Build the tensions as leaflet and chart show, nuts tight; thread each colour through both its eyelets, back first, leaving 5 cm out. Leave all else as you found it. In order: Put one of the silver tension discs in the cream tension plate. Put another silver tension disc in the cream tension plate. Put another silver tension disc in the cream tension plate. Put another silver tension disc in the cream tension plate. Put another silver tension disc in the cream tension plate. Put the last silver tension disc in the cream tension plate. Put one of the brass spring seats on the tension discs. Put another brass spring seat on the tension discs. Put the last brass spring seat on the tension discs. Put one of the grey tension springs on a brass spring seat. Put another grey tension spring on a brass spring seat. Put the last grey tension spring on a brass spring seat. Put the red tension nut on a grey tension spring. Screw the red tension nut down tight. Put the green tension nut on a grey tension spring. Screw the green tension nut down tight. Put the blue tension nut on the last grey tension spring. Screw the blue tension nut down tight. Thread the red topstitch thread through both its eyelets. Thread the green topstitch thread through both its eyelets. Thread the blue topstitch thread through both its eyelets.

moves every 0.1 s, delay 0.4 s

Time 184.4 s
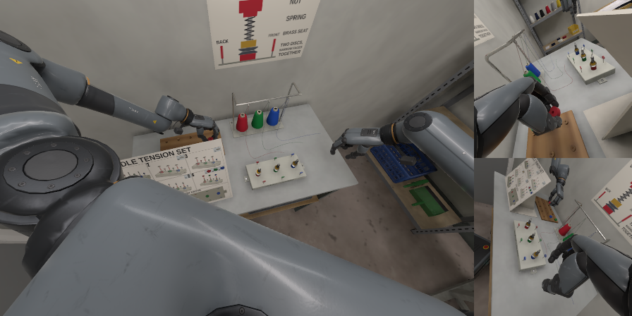C562 R600630324500600500414500551021t517520623i526572625m506544575r487540567e626568227 L476651354510598482409501458017t517470623i525436625m506437624r486457556e405539315 E522562

L547488471504487506500
L544493465505486506500
L541497461506486505500
L538505460507485505500
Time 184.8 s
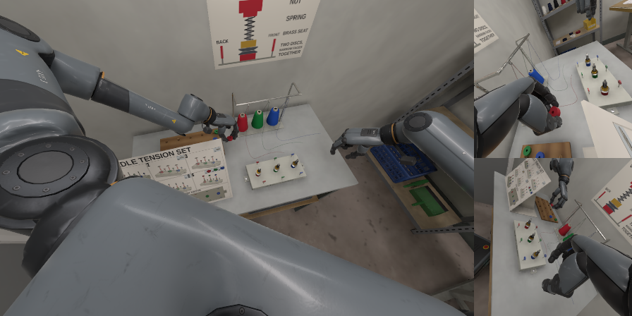C562 R600630324500600500414500551021t517520623i526572625m506544575r487540567e626568227 L498644348508598484419497442017t517470623i525436625m506437624r486457556e410540319 E522562

L535514462507485504500
L527523470506487502500e544540512
L517529482504489500500
L507527492502493500500
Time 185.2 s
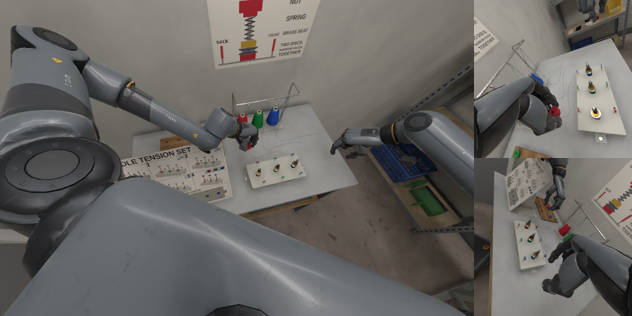C562 R600630324500600500414500551021t517520623i526572625m506544575r487540567e626568227 L517641332502600492433495426017t517470623i525436625m506437624r486457556e422552327 E522562

L501520498501498500500
L499511500
hold
hold
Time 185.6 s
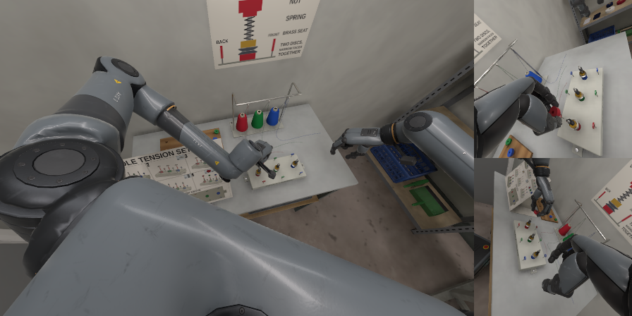C562 R600630324500600500414500551021t517520623i526572625m506544575r487540567e626568227 L527651322500600499448499415017t517470623i525436625m506437624r486457556e436567329 E522562

hold
L499500499
L497502499
L497504499
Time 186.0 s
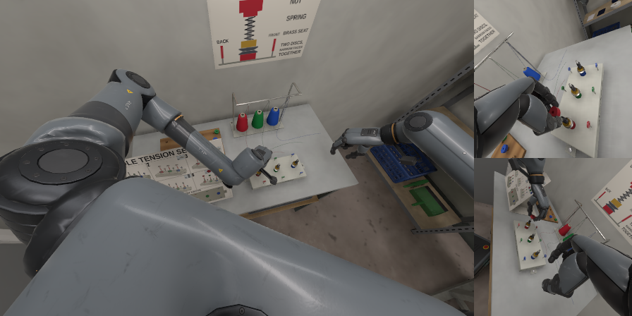C562 R600630324500600500414500551021t517520623i526572625m506544575r487540567e626568227 L527655321500600500448500414017t517470623i525436625m506437624r486457556e437569329 E522562

L499506500t501488497i499509497m500504499
L500506500
L500505499
L500504499
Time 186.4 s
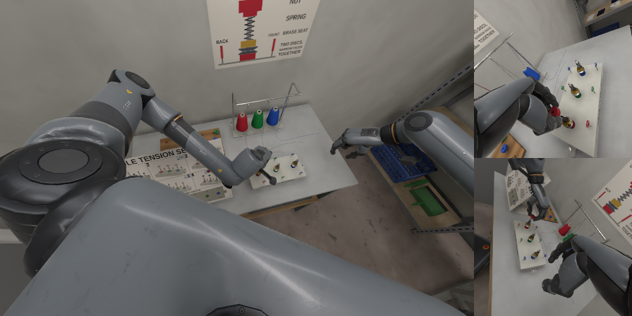C562 R600630324500600500414500551021t517520623i526572625m506544575r487540567e626568227 L526656321500600500448500414017t517470623i525436625m506437624r486457556e436570328 E522562

L500504500
L500504500
hold
hold
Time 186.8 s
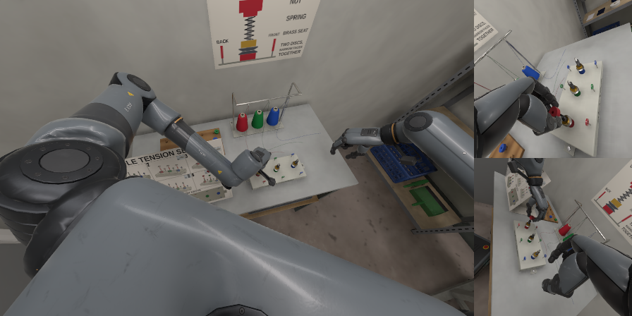C562 R600630324500600500414500551021t517520623i526572625m506544575r487540567e626568227 L526658321500600500448500414017t517470623i525436625m506437624r486457556e436571328 E522562

L500502500
L501501501
hold
L499501501
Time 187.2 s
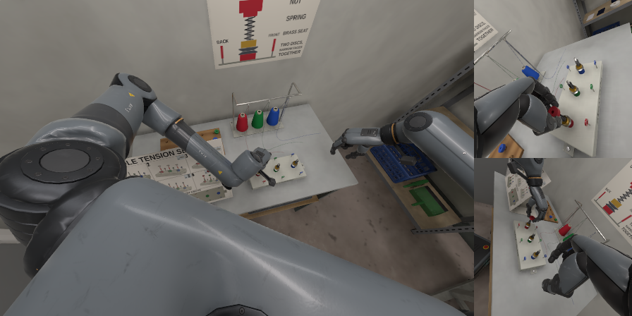C562 R600630324500600500414500551021t517520623i526572625m506544575r487540567e626568228 L527658321500600500448500414017t517470623i525436625m506438624r486457556e437571328 E522562

L498501501
L498501500e501497501
L498501499
hold
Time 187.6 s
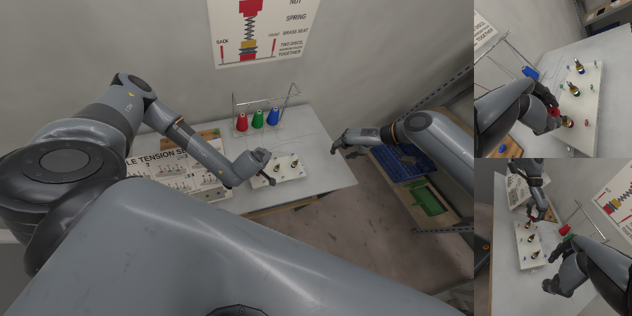C562 R600630324500600500414500551021t517520623i526572625m506544575r487540567e626568227 L527658321500600500448500414017t517470624i525436625m506438624r486457556e437571328 E522562

L499501498
L500501498
L501501498
L502501500
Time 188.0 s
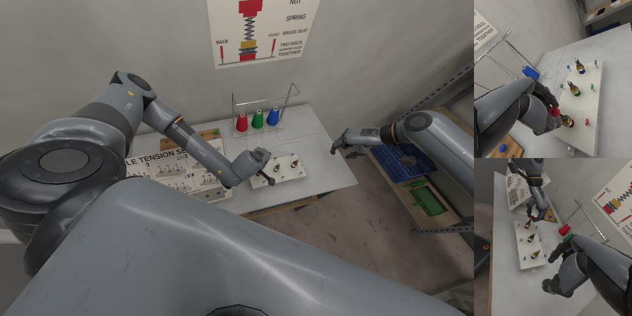C562 R600630324500600500414500551021t517520623i526572625m506544575r487540567e626568227 L526658321500600500448500414017t517470623i525436625m506437624r486457556e437570328 E522562

L502501501
hold
L501502501
R501500500 L501503501
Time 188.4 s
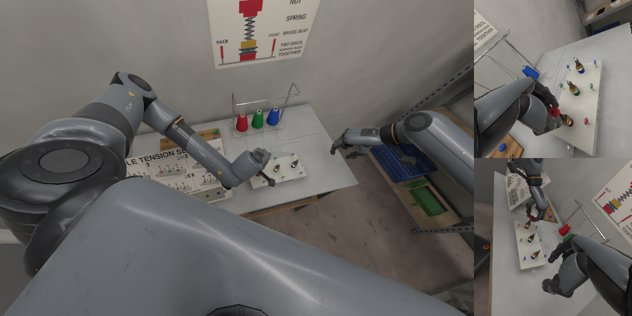C562 R600630324500600500414500551021t517520623i526572625m506544575r487540567e626568227 L527658321500600500448500414017t516470623i525436625m506437624r486457556e437571328 E522562

hold
hold
hold
L501501500
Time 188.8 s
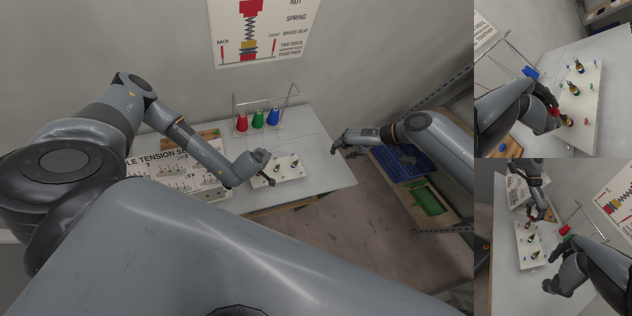C562 R600630324500600500414500551021t517520623i526572625m506544575r487540567e626568227 L527659321500600500448500414017t516471624i525437625m506438624r486457556e437571328 E522562

L501503500500504500500t503487496
L501502500500523500500
L500500500501543500500e486471505
L500499499501552500500
R500500500 L501499499500554500500e501465508
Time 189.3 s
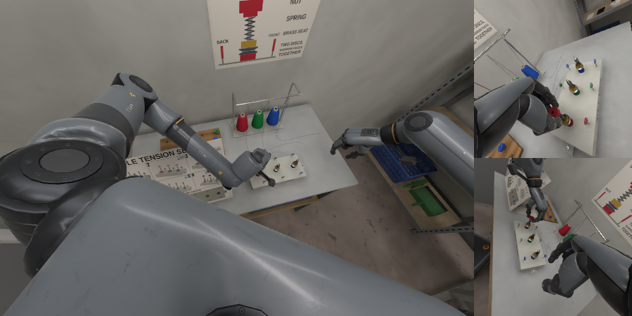C562 R600630324500600500414500551021t517520623i526572625m506544575r487540567e626568227 L527660321500600500448500415017t516471624i525437625m506438624r486457556e437571328 E522562

L501500499499554500500
L500500499499554501500
L500499498500555501500
L500500498500551500500t501490498i500505499m500502500
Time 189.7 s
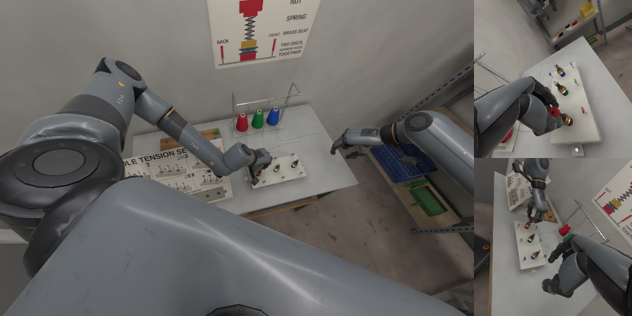C562 R600630324500600500414500551021t517520623i526572625m506544575r487540567e627568227 L527660321500600501408500461017t517471623i525437624m506438624r486457556e434558331 E522562

L499499499499532500500t500497500i500502500m500501500
L499499499499511501500t500501500i500499500m500499500
Li500499500m500498500
Lt500501500i500498500m500498500
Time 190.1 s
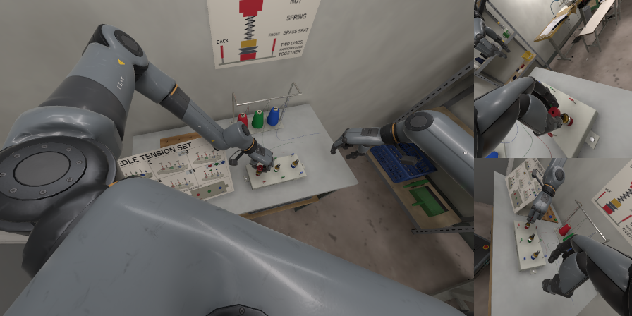C562 R600630324500600500414500551021t517520623i526572625m506544575r487540567e626568227 L526660321500600501408500540017t517471623i525438624m506438624r486457556e445548334 E522562

L500500499t500501500i500497500m500497500
Lt500505500i501494500m500493500r500501502
Lt500505500i501494500m500493500r500501505
Lr500503506
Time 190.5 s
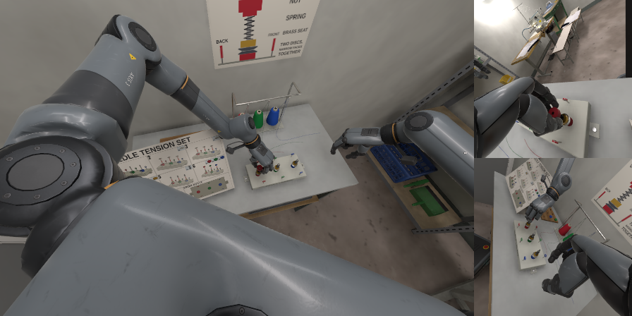C562 R600630324500600500414500551021t517520623i526572625m506544575r487540567e626568227 L526660321500600500417500556021t517474624i525436625m506437624r486457556e448547335 E522562

Lt500501500m500498500r500502506
Lt500499500r500501505
Lr500500504
hold
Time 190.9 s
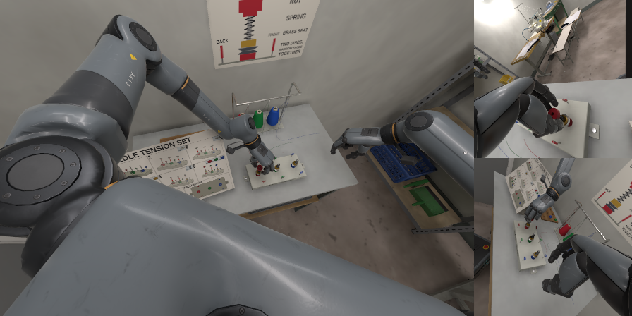C562 R600630324500600500414500551021t517520623i526572625m506544575r487540567e626568227 L526660321500600500417500556031t517478624i526430625m506430625r487459559e448548335 E522562

hold
R487503500500497500500 L499490500r500500501
R472506500501493500500 L498479501499498500500
R459509499501489500500 L491472506498492500500
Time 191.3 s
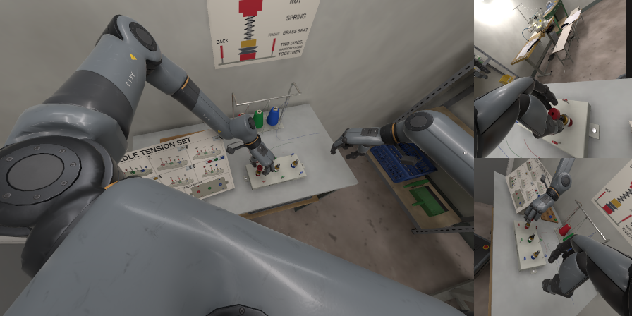C562 R600630324500600500414500551021t517520623i526572625m506544575r487540567e626568227 L526660321500600500417500556032t517478624i526429625m506429625r487460565e448548335 E522562

R451510499500487500500 L481472512497486500500
R447511500500486500500e492512520 L472478520496484499500
R447512500501485500500 L466486527496483498500
R447512500501485500500 L463494532496482498500
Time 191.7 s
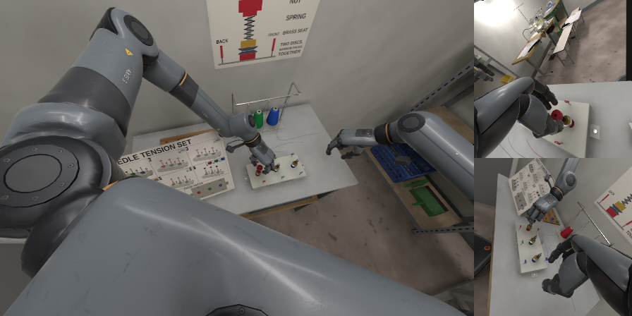C562 R592632324500600500411500545021t517520623i526572625m506544575r487540567e625571230 L525654321500600499415500553032t517478624i526429625m506429625r487460566e444541334 E522562

R449510501500486500500 L464500534496483499500
R449508500500487500500 L466504536496483499500
R449507499500487500500 L468506537497483498500
R448506499500488500500 L470507536498483498500
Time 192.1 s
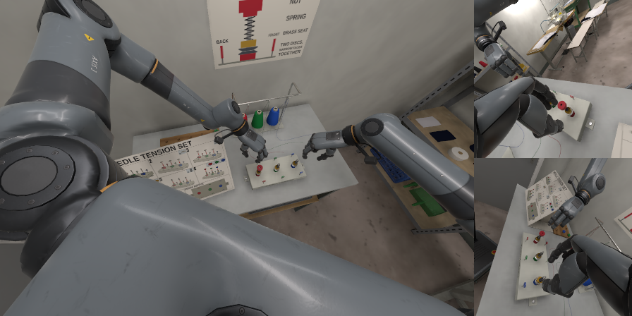C562 R570637324500600501403500525021t517520623i526572625m506544575r487540567e621577239 L513645331503600495405504531032t517478624i526429625m506429625r487460567e427537329 E522562

R448507498500489500500 L472507536498482499500
R450512498500488500500 L473507536498482499500
R457518498500488500500e476509524 L475507535499482499500
R473522498500492500500 L477506534500482500500
